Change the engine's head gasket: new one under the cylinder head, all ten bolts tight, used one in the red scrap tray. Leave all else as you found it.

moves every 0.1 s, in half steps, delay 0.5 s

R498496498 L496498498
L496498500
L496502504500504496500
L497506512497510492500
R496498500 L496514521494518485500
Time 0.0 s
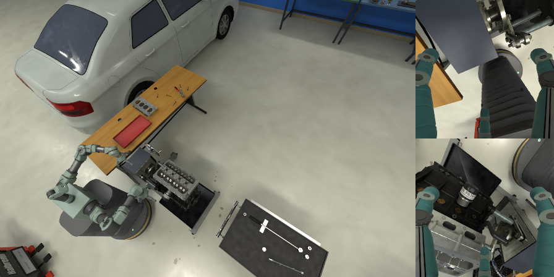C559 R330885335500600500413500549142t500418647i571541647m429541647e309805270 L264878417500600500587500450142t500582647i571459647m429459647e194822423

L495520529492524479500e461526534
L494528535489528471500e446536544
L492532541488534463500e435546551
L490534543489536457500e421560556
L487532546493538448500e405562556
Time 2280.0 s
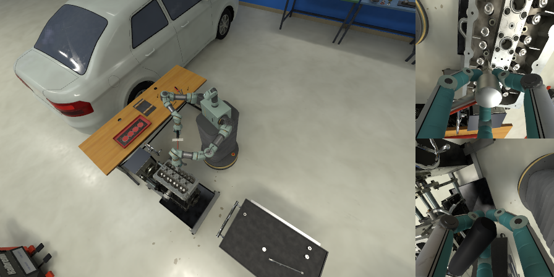C559 R382889498482597486598520510004t500491646i509505647m492505646e362819568 L395875396490598485512486402015t500521646i513495646m489494645e470834409

R388474445501464508500 L502492500503466506500
R393474443501466506500m501497500 L502494500503466506500
R412476447501472506500 L502494502502472504500
R435480457501478506500t500503498m501497499 L504494502502478504500
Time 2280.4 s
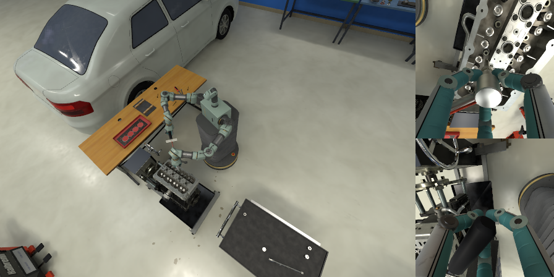C559 R360885493483597484593521530005t500489647i509505647m492505646e360825572 L394874397490598485533489406015t500521646i513495646m489494645e470832409

R458482468501484506500 L506494501502484502500
R471484477500488504500 L506494501500488502500
R480486480498492504500 L506494501500492500500
R482488484498492502500 L504494502500494500500
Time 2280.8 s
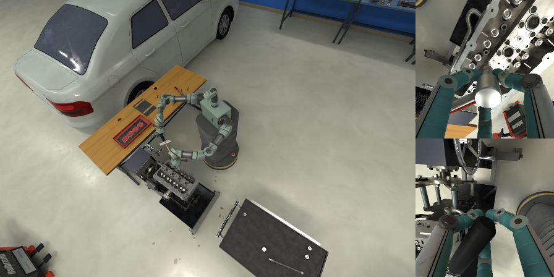C559 R338882483483597482583524551005t500489647i509505647m491505647e360830562 L394874396490598485554493416015t500521646i512495646m489494645e470830410

R489490489t500503499 L502494502500496500500
L502494502
hold
Lt501465477m525520479
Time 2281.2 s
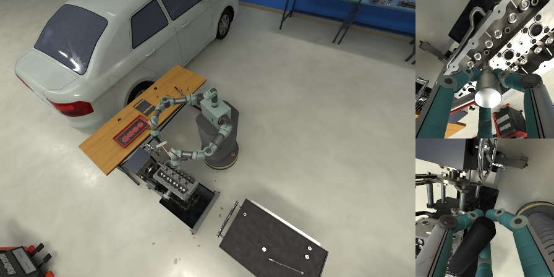C559 R329880477483597481576524560005t500489646i509505647m491505647e361831555 L394874396490598485562494422015t500521646i513495646m489494645e470830410

hold
hold
Rm502496499
B500502500
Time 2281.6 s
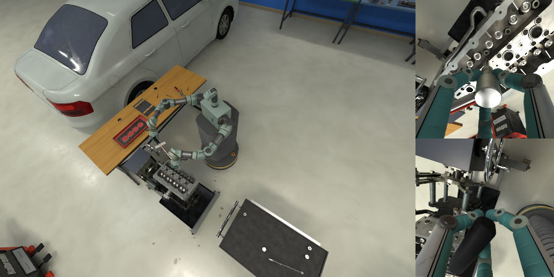C559 R327879475483597481574525562005t500490647i509505647m491506647e361831553 L394874396490598485564495423015t500521646i512495646m489494645e469830410

Rt500503498m502495498 B499503500
B499505500
B499506500
Rt500503499 B499507500
B498508500
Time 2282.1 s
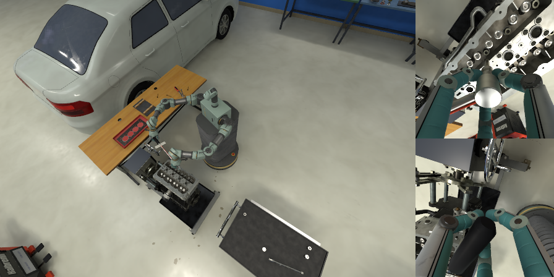C559 R327879475483597480574525562005t500490647i509505647m491506647e361831553 L394874396490598485564495423015t500521646i512495646m489495645e470830410

B498509500
Rt500504499 B498510500
B498511500
B498511500
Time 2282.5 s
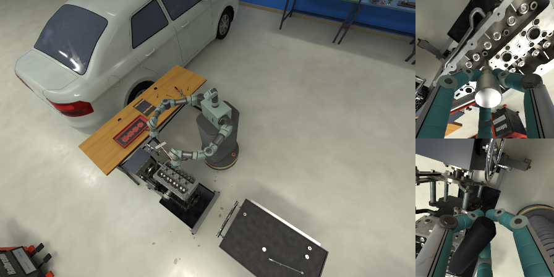C559 R328879474483597480574525562004t500490646i509505647m491505646e363831552 L395874395490598485564495423015t500521646i512495646m489495645e471830409

B498511500
Lt501465476i468526466m524520479 B498511500
B498511500
B498511499
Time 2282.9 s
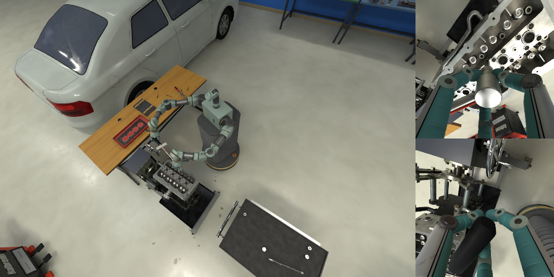C559 R331879472483597480574525562004t500490647i509505647m491505646e365831550 L398874393490598485564495423015t500521646i512495646m489495645e473830406

Rt500503498 B498511500
B498510500
B498509500
B498508500
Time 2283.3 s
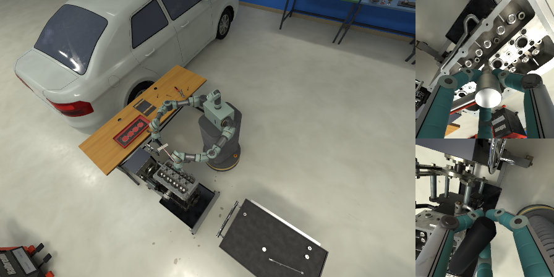C559 R334879469483597480574526562004t500490647i509505647m491505646e369831547 L401874390490598485564495423015t500521646i512495646m489495645e477830403

Rm501495499 B498507500
B499506500
Lt501465477 B499504500
B500503500
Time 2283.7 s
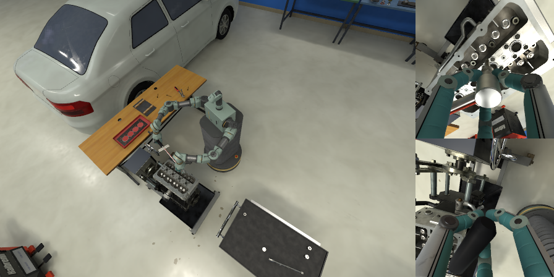C559 R338879466483597481574526562004t500490646i509505647m491505646e373831544 L405874387490598485564495423015t500521646i512495646m489495645e481830400

hold
B500503500
B498506500
Lt501465477m523520480 B498509500
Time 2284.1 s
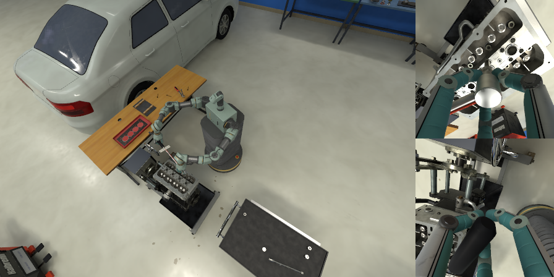C559 R340879464483597480574526562005t500490646i509505647m491505647e375831542 L407874385490598485564495423015t500521646i512495646m489495645e483830398

Lt501465477
Lt501465477
Lt501465477
Lt501465476
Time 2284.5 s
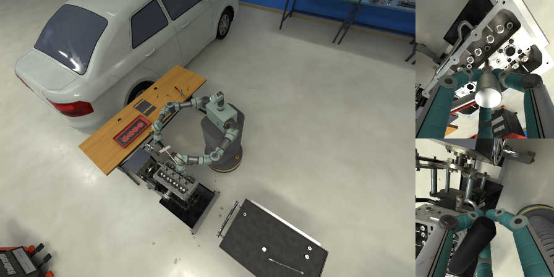C559 R341879463483597480574525562005t500490646i509505647m491505647e375831541 L407874385490598485564495423015t500521646i512495646m489495645e483830398

Rm502495499 Lt501465476
Rm502494498 Lt501465476
Lt501465477
Lt501465477
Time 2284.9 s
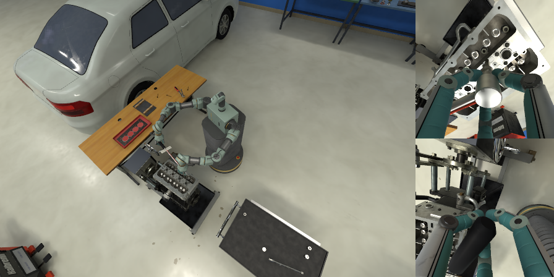C559 R343879461483597481574526562005t500490646i509505647m491505647e377831540 L410874382490598485564495423015t500521646i512495646m488495645e485830396

Rm502495498 Lt501465476
Lt501465476
Lt501465476
Lt501465476
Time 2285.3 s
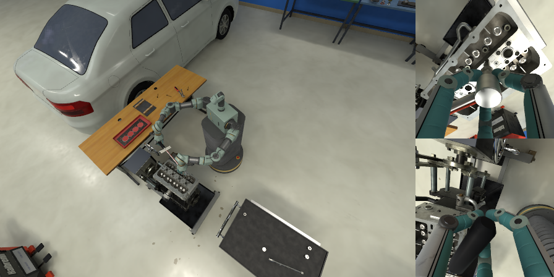C559 R342879462483597480574525562005t500490646i509505647m491505647e377831540 L409874383490598485564495423015t500521646i512495646m488495645e485830397

R504496502 Lt501465477
R504498502500500500500t500504499 L504496504t501465476
R506514501502500498500 L508510503502500496500t501465476
R508530501505498493500 L511528505505498493500t501465476
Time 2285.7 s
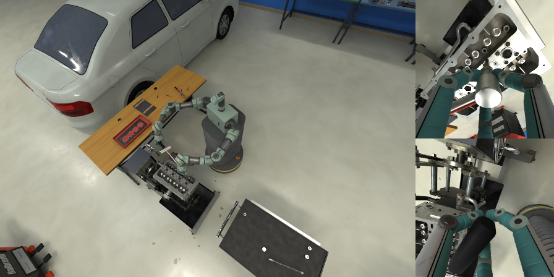C559 R343879462483597480574525562004t500490646i509505647m491505647e377831540 L409874383490598485564495423015t500521646i512495646m488495645e485830396

R508540501t500504498 L508538503t501465476i468525466
R504538500 L504538500t501465477
R502526498 L502528498500500498500t501465477
R502518500 L504518500t501465477
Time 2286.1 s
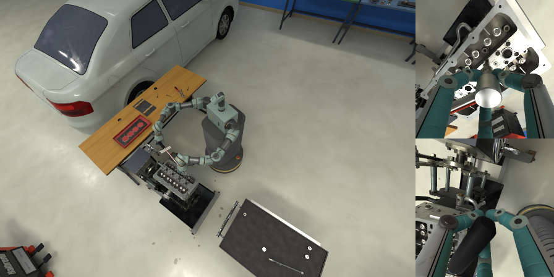C559 R342880462483597481574525562004t500490647i509505647m491505646e377831540 L409874383490598485564495423015t500521646i512495646m488495645e485830396

R502506500 L504508502t501465477
R502500502 Lt501465477
Rm501495499 Lt501465477
Rt500504498 Lt501465477
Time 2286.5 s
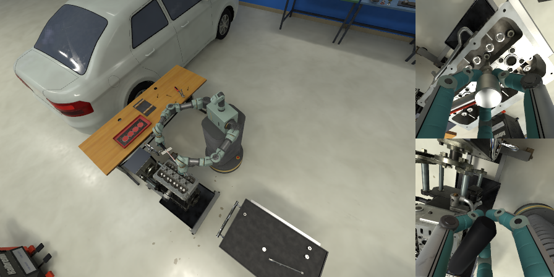C559 R343887462486598483574522563004t500490647i509505647m491505646e377835538 L410881383493599487564495424015t500521646i512495646m488495645e484833396

Lt501465477
Lt501465477m523521481
R502496504 L502498502500500500500t501465477
R502498502502502500500m502495498 L500502502t501465476
R500500502 L500506502502500500500t501465476m523521480
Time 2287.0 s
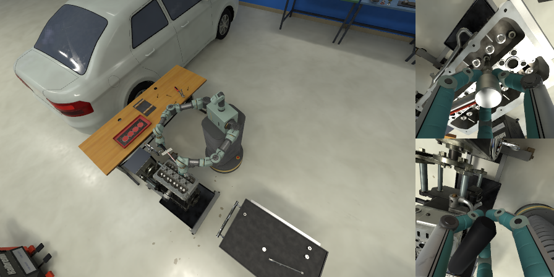C559 R343889461486598483574522563004t500490647i509505647m491505647e377837538 L410884383494599487564494423015t500521646i512495646m488495645e484835396

R502502500 L500506500t501465477
R502504502 L502506500t501465476
R504504502 L502504502t501465476
R502502502 L504504502t501465476
R502502500 L504504502t501465476
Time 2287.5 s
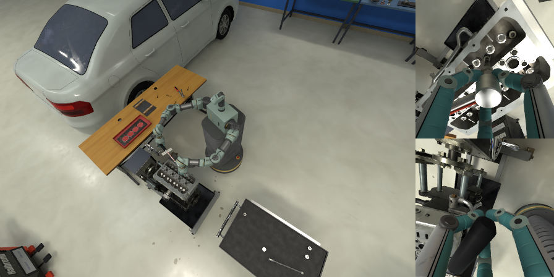C559 R343890461486598483575521563004t500490647i509505647m491505647e377837538 L409884383493599488564495423015t500521646i512495646m488495645e484835396

R502504500 L502506500t501465476
R502506500 L502506500t501465476i468526465
Rm501495498 Lt501465476
Lt501465476
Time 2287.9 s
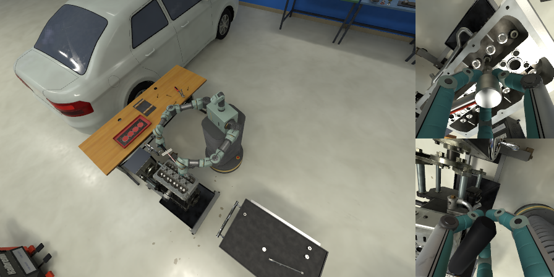C559 R342892461486598484575521563004t500490647i509505647m491505647e377838537 L409887382494599488564495423015t500521646i512495646m488495645e483837396

R504494502 L504498502t501465476
Lt501465476
Rt500503498 Lt501465476
R504496502m500496499 Lt501465476
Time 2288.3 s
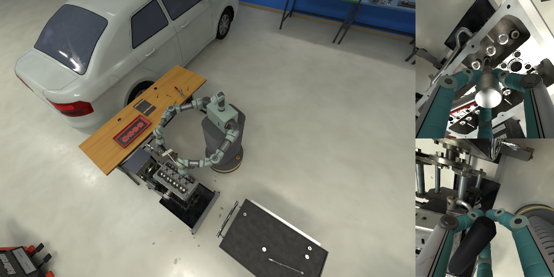C559 R342894461486598484575521563004t500490647i509505647m491505647e377839536 L409888382493599488564495423015t500521646i512495645m488495645e483838397

R517504512498506500500 L506498503496504502500t501465476
R535512525496512500500 L509498505494510503500t501465476
R554522537494518501500m500496500 L509498505492518505500t501465476
R565526542494522501500t500504498 L509498505492522505500t501465477i468525466
R575530544494524501500m500497500 L508498503492524503500t501465477
R583530548496526500500m500499500 L508498503494526501500t501465477
R594526551496528498500m500502501e497494545 L508498501496528498500t501465476
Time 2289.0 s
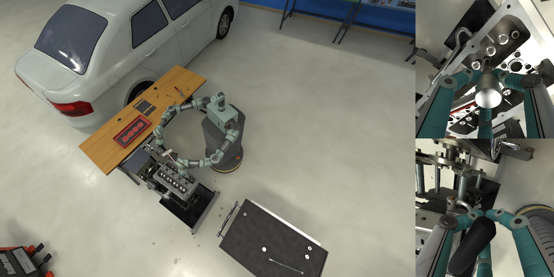C559 R343894461486598484576521562004t500490646i509505647m492505646e376840539 L409888382493599487563495423015t500521646i512495645m488495645e484839396

R602520550496530496500t500503499m500503501e498490536 L506498501496530496500t501465477
R608516549495532494500 L506498501496530496500t501465476m524520479
R613512542497532494500 L506498499496532496500t501465477i469526467
R615514538497532494500t500503499 L506498499498532496500t501465477
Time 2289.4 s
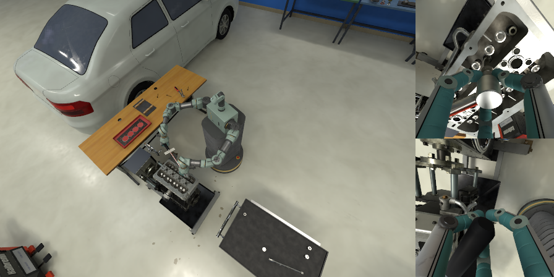C559 R352898467483597482582524552003t500491646i509505647m491502646e375841548 L409889383489598485554493416015t500521646i511495645m487495646e487840394

R618514534497530494500 L508498499497532494500t501465477m525520479
R620512528497530494500 L506498499497530494500t501465477
R623512521498530496500 L506498499496530496500t501465477
R624512517498532496500t500507498 L506498499496530496500t501465477i470527467
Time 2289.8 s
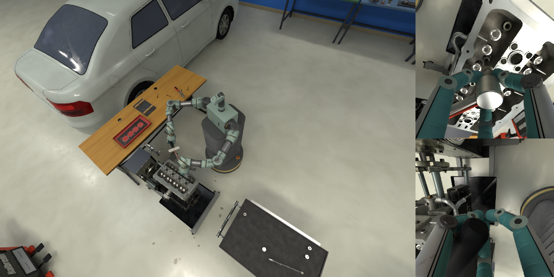C559 R368903475481597482590524537004t500490646i509505647m492504647e374839556 L410889383488598484539490408015t500521646i511495645m487495646e488841394

R628512511498532496500t500508498 L506498499496532496500t501465477
R629510505497532494500t500510497 L506498497498532496500t501465477m525519479
R631510500497532494500t500511496 L506498497498532496500t501465477
R630508494498532496500t500513496 L506498497498532496500t501465477
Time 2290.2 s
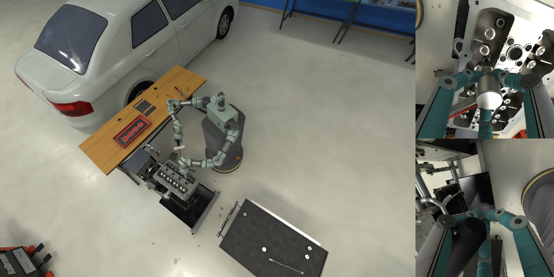C559 R386906481482597484596521519006t500487647i509505647m492505647e374837556 L410889383488598485520488403015t500521646i511494645m487495646e488842394

R630508488498530496500t500513495 L506498497496532496500
R617506486498528498500t500514495 L504496500496528496500
R603504485500524498500t500515494 L504496500498524496500
R581500486500518500500 L504496500498518498500
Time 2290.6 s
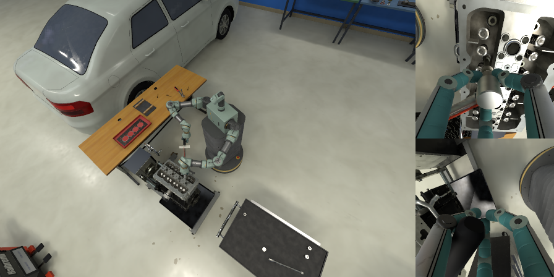C559 R405908483482597486598519500007t500485648i509505647m492505647e375834546 L411889383487598485502485401015t500521646i511494645m487495646e488843393

R565500487500514500500t500516494 L504496500498514498500
R545498491t500516494
Rt500516493 Lt501465477i471528468m526518479
R524496498t500516493
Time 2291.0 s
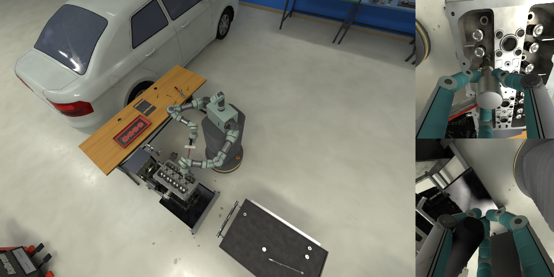C559 R424910482483598487597515482007t500486648i509505647m492505647e380831527 L411889383487598486483484403015t500521646i511494645m487495646e489844393

hold
Rt500516493
R520496498
R502496502501496506500 L502496500500496502500
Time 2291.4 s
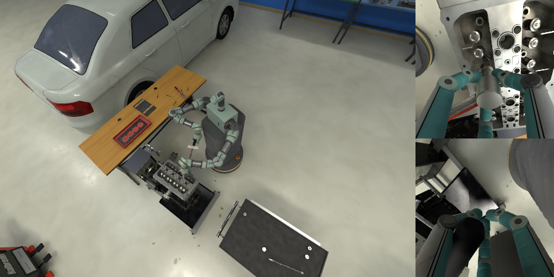C559 R433911480483598488595513473006t500488648i509505647m492505647e385829516 L411889382488598486474483405015t500521646i511494645m487495646e488844393

R481494506503490506500e487508526 L502496500502488502500
R459488510503484508500e471508553 L500494502502482500500
R447480514503482508500 L498494502500480500500t501465477i471529468m527518479
R457468513501484508500 L500488502500484498500
R477456510t500507496 L502482504
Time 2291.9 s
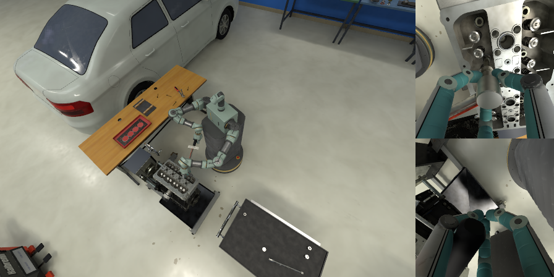C559 R433911480484598488595512473004t500490646i509505647m492505647e385829517 L411889382488598486474483405015t500521646i511494645m487495646e488844393

R495452507t500504497m500498499 L504474504
R502454504t500503497 L505468506
R492462505500496502500t500502498 L507472505498496500500
R475472507500492502500t500501499m500497499 L505478506498492502500
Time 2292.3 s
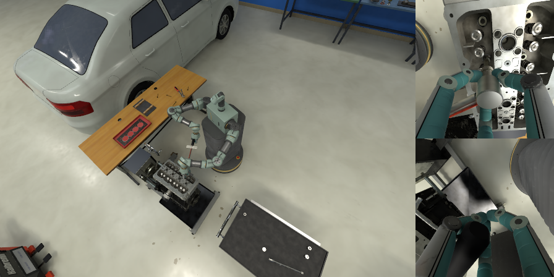C559 R426910482484598488597514482001t500497644i509507647m491507647e381831525 L410889382489598486483484403015t500521646i511495645m488494646e487844394

R452482507502488502500t500500499m500496499 L501486506500486502500
R439486508502484504500t500499500 L498490504500484504500
R428486507502482504500t500499500m500496499 L498492504500480504500
R420486504500478504500t500499500m500496499 L500494504500478504500
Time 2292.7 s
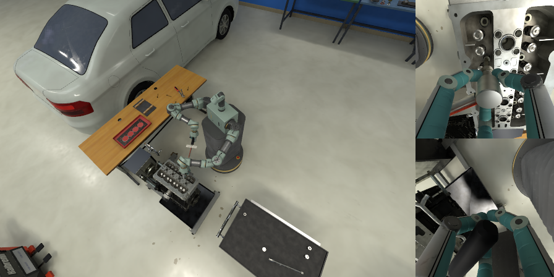C559 R424903484482598487597516484002t500496644i509507647m491507647e381825529 L411885383490599486486484402015t500521646i512495645m488494646e486841395

R410484501500476504500 L502494504500474504500
R399482496501472506500t499500500m500496500 L502494502500472504500
R391480491503470506500 L502492502503470506500
R382480486503466506500t500501500 L502494502503468506500
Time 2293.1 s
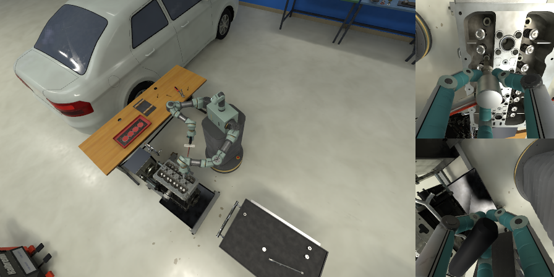C559 R414900485482597487598518494003t500493645i509506647m491506647e378825540 L410884383490598486495485401015t500521646i512495645m488494646e486839395

R379478478503466506500t500501500m500496499 L502494502503466506500
R376478473503464506500 L502496502502464504500
R380476464503464508500 L502494502503464506500
R381476458503464508500m501496499 L500494502503464506500
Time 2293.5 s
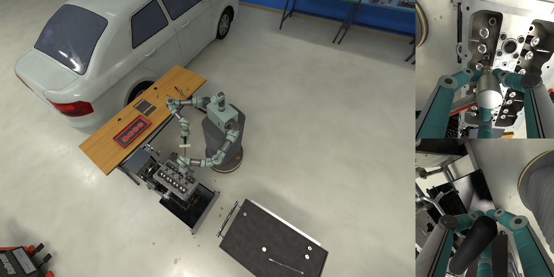C559 R400898484482597486598520507004t500491646i509505647m491506647e376828551 L410884383490598485509486401015t500521646i512495645m488494646e486839395

R386474450503464508500 L502494502503466506500t501465477i469527467m525519478
R390472445503466506500 L502494502502466504500
R408474447501470506500m501496498 L502494502502470504500
R431478457500476504500 L502494502500476504500
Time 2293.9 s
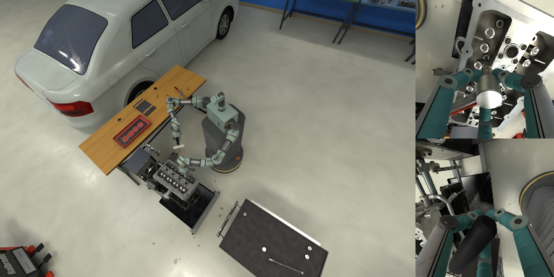C559 R378895480482597484594522528005t500490647i509505647m491505647e375832558 L410884383490598485530489405015t500521646i512495645m488494646e486838395

R456484468498484504500 L504494502500484502500
R469486477498488504500 L504492502500488502500
R478488482498492504500 L504492502500490502500
R480488484500492502500 L502494502500492502500
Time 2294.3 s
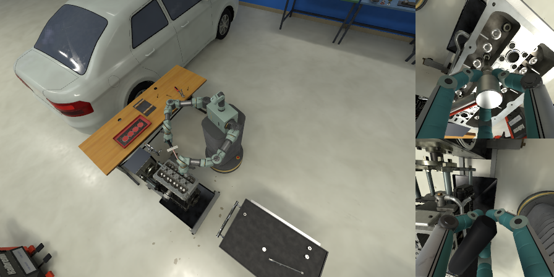C559 R356892471483597483584523549005t500489647i509505647m491505647e375836551 L410884383490598486551493414015t500521646i512495645m488494645e486836395

R487490489500494502500 L504494502500494500500
R493490493m500496500
L504494502
R502492502t500503499
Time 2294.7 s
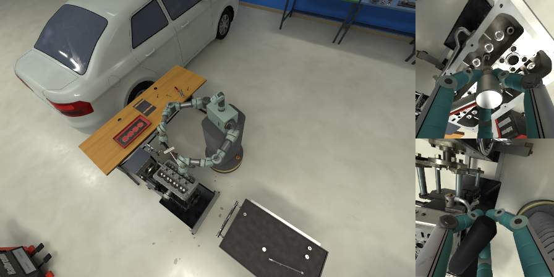C559 R348890466483597481578525557005t500489647i509505647m491505646e375837546 L410884383490598485559494419015t500521646i512495645m488494645e486835395

Rm501496499
hold
R502498502 L502498502498500500500
R502504500 L502502500
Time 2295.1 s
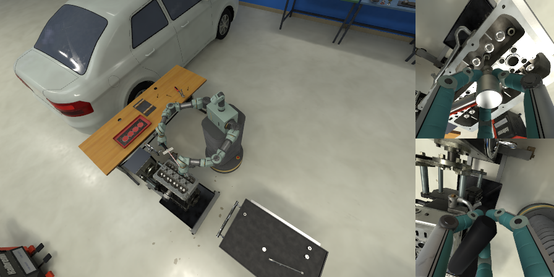C559 R346890464483597481577525559005t500489647i509505647m491505647e375838543 L410884383490598486561494421015t500521646i512495645m488494645e486835395

R502506500498500500500 L502506500
R502506500t500503498m502496498 L502508500
R502504500 L502506502
R502502500 L504504502
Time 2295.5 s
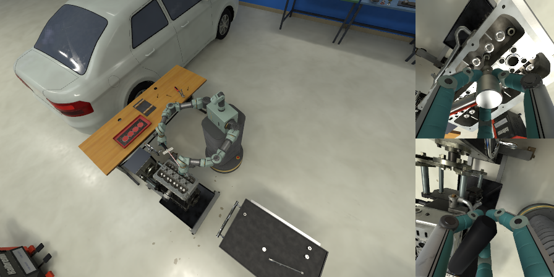C559 R346890464482597481577526559005t500490647i509505647m491505647e375838543 L410884383490598485561494421015t500521646i512495645m488494645e486835395

R502502500 L504502502
R504504500 L504504500
R504506502 L502506500498500500500
R502508502 L502508500
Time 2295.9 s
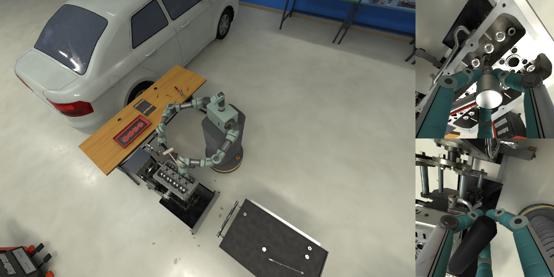C559 R346892463482596481576526559004t500490647i509505647m491505647e375839543 L409886383490598485561494421015t500521646i512495645m488494645e486836395

R502504502 Lt501465477i469526468m525520478
Rm501497499 L502500502
hold
hold
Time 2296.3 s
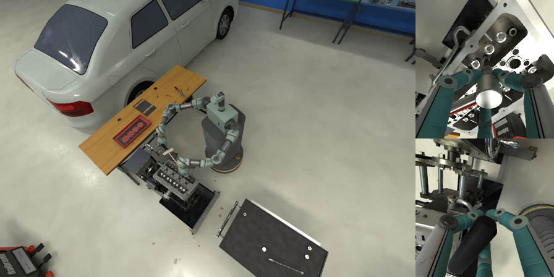C559 R346894463482596480576526559004t500490646i509505647m491505646e375840543 L409888382490598485561494421015t500521646i512495645m488494645e486838395

R517504512500506500500 L504498502498506500500
R533512523498512498500m500497500 L506498503496510500500
R550520535498518496500t500502500 L508498503496516500500
R562524540498520496500 L508498503496520500500
R575530544499522494500t500506498m500501500 L506498501496524498500
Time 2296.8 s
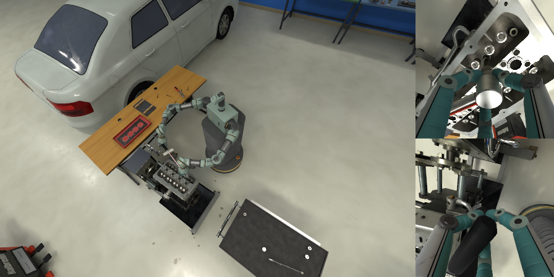C559 R346895463482596480576526559004t500490646i509505647m491505646e375841543 L409888382490598485561494421015t500521646i512495645m488494645e486839395

R585530547499524494500t500511496m500503500 L506498501496526498500
R598528548499524494500t500516494 L506498499496526496500
R606524549498526496500t500520493 L506498499498526496500
R609520545498526496500t500521492 L506498499498528496500
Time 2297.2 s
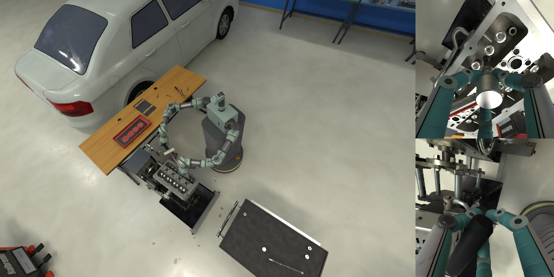C559 R350897466482596480581526553007t500485648i509505647m491502646e375841547 L410889383489598484556493417015t500521646i512495645m488495645e487839394

R613520542496526496500t500523492 L506498499498528496500
R615518538498526496500t500524491 L506498497496528496500t501465477i471528468m526518478
R618518536498526496500t500525490 L504498498496528496500
R620516532498526496500t500524489 L504498500496528496500
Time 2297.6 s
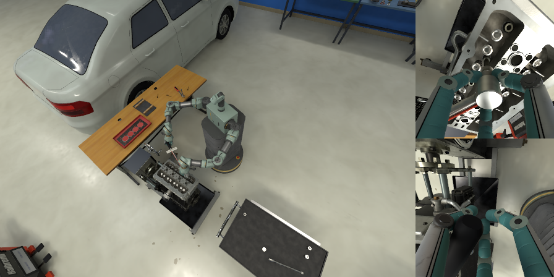C559 R361901473482597483588524541011t500479650i509505647m492505646e374841553 L410889383488598484543491410015t500521646i511494645m487495645e488840393

R622518528498526496500t500525489 L504498500498528496500
R625516523498526496500t499524489 L504498500498528496500
R627516519498524496500t499524489 L504498500498528498500
R630514515498524496500t499524489 L504498500498528498500
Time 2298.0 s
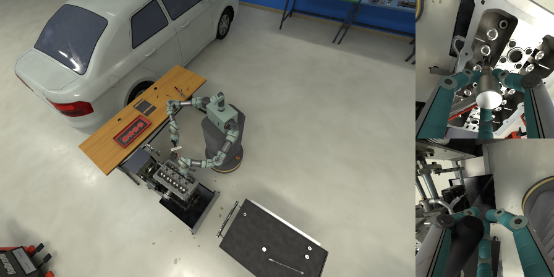C559 R376904479481597484594522526009t500483649i509505647m491505646e374840557 L410889383488598484529488405015t500521646i511494645m487495645e488841393

R630514509498524496500t499524488 L504498500498528498500
R627512505498526498500 L504498500498528496500
R623510501500524498500 L504498500498526498500
R617508500500522500500 L504498500498524498500t501465477i471529467m527517478
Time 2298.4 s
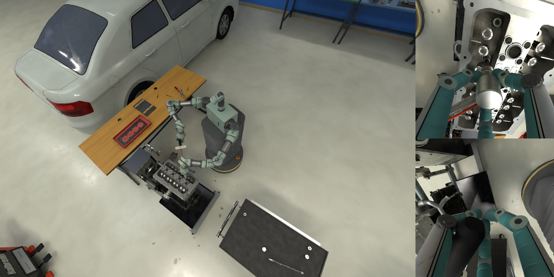C559 R393906483482597485598520508006t500487648i509505647m491505646e374838553 L410889383488598485511486402015t500521646i511494645m487495645e489842393

R610506497500518500500 L504498500498522498500
R600504496500516502500 L504498500498522498500
R594504494502516502500t499522490 L504498500498520498500
R586502493502514504500 L502498500498516500500
